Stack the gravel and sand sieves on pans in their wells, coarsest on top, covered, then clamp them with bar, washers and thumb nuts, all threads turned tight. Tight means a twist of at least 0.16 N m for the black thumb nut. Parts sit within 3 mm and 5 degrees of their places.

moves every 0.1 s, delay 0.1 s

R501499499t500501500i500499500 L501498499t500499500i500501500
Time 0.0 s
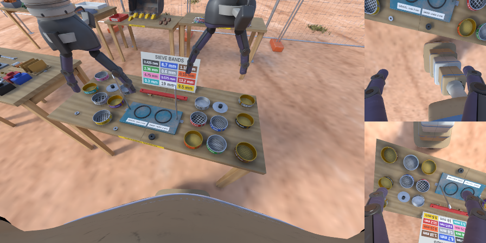C553 R522548329500600500400500501126t500426646i500574647e551484278 L448555317500600500600500499126t500575646i500426647e411479273

R506501499500495500500t500505500i500495500 L496501501501500500500t500495500i500505500
R514505500499486500500 L489505504502500500500
R524510502498476500500t500502500i500499500 L480510508504501500500i500501500
R532514503497467500500t500507502i500489503 L473514512506502500500t500493502i500511503
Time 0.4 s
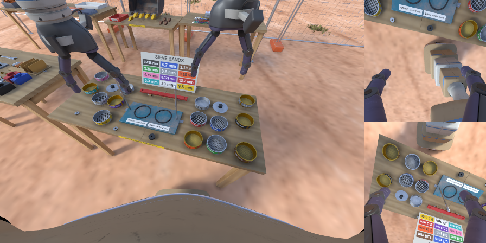C553 R526550330500600499401500487122t500430646i500569647e554484278 L444556319500600502600500499123t500570646i500431647e409480273

R539518503497459499500t500501500i500499500 L466518516507502500500t500500501i500502500
R546522503497452498500t500506501i500489502e528503508 L459521518508501500500t500494502i500512503
R548523503497449497500t500512502i500481502e528508512 L456522518509501500500t500502499i500497499e464525502
R549523503497448497500t500502500i500498500e528510513 L456522519510502500500t500495500i500506501e462529502
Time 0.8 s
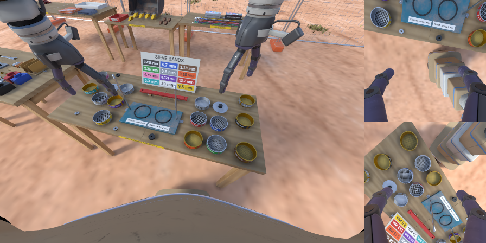C553 R543559332504600495428500431110t500435647i500561649e565483280 L428565327501599512600499497111t500565648i500438649e398485273

R549522503498448496500t500493498i500510497e528510510 L456523519510502500500t500503498i500494497e463533500
R549521504499448495500i500515497e529511508 L455523518510502500500i500495498e465533496
R548520505500450494500e531511506 L455523517511501500500t500504499e466536493
R547518506501452493500e533511504 L455523517511501500500e468539492
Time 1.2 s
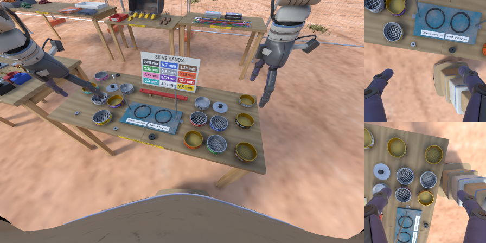C553 R564569334512599499496499400118t500432646i500566647e578486284 L409576335503597526600499494117t500567646i500434647e382498271

R546517506502453493500e537513501 L458522516510501500500e472540491
R544515507503456494500e540515498 L464518514509501500500e478535491
R542514507504458494500e543518495 L472513510508501501500e484529492
R541513506505459494500e546521492 L480509506506501501500
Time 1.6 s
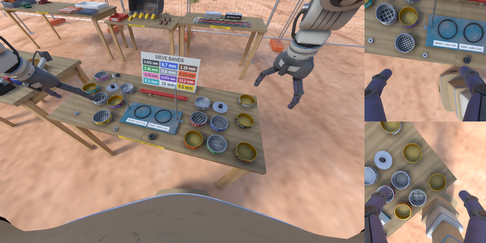C553 R583576338517598512558500419120t500431646i500568647e595491283 L392585342504592538600499492119t500569646i500433647e370513266

R539513506506461495500e547525488 L489505503504500500500
R537512506506464496500e547529485 L496501501
R536512505506466497500e545532481
R533511504507468498500e541535479
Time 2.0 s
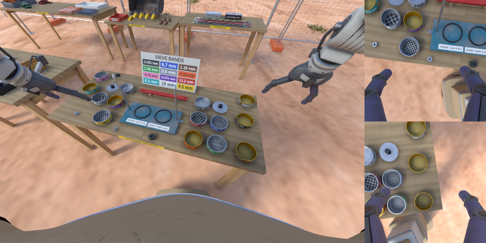C553 R598582342512595529592500461120t500431646i500568647e615500277 L387588344504591542600500491120t500569646i500433647e366519264

R529509503507472498500e536536479
R525507502506476499500e527531482
R519505502505482499500e519525486
R513504501504487500500e512519491
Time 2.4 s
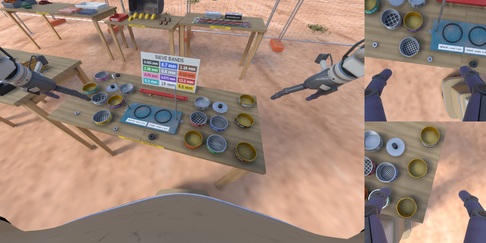C553 R610586344500592540600500499120t500431646i500568647e630513268 L387587344504591542600500492120t500569646i500433647e366519264

R508501500502492500500
hold
hold
R499499499
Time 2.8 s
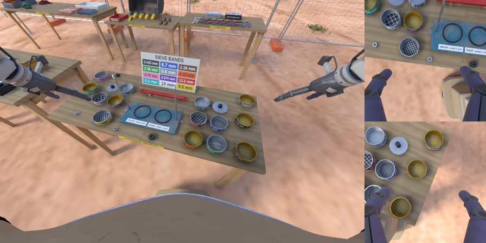C553 R612587344496591542600500509120t500431646i500568647e633518265 L387588344504591542600500492120t500569646i500433647e366519264

hold
hold
L501497498
hold
L500497498
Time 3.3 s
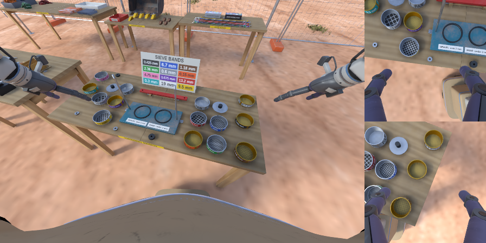C553 R612588344496591542600500509120t500431646i500568647e633518265 L387587344504591542600500492120t500569646i500433647e366519264

hold
hold
R497504502499498500500
R494512505498497500500
R490520509497495499500
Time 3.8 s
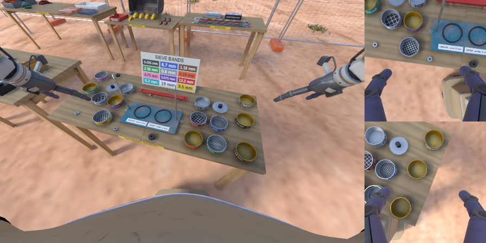C553 R612588345496591541600500510120t500431646i500568647e633518266 L387587344504591542600500492120t500569646i500433647e366519264

R487525511496494499500
R484530513496493499500
R482534514496492499500
R482536515495492499500
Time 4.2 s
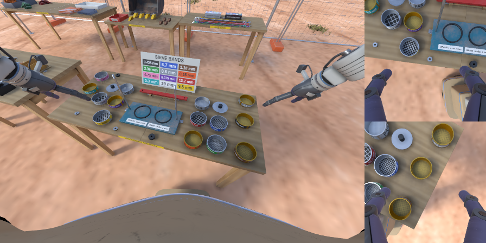C553 R606600350494593535598499518120t500431646i500568647e628520275 L387587344504591542600500492120t500569646i500433647e366519264

R482537515495492499500
R484532512497493500500
R487527508498494500500
R491520505499496499500
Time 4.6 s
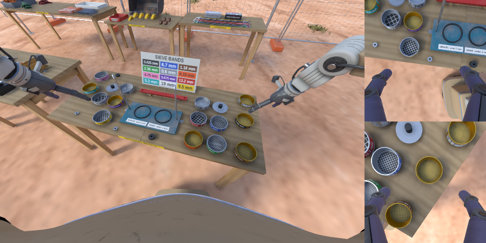C553 R599615356492596528596500529120t500431646i500568647e619526287 L387587343504591542600500492120t500569646i500433647e366519263

R495513503500498499500
R497507501500499500500
hold
hold
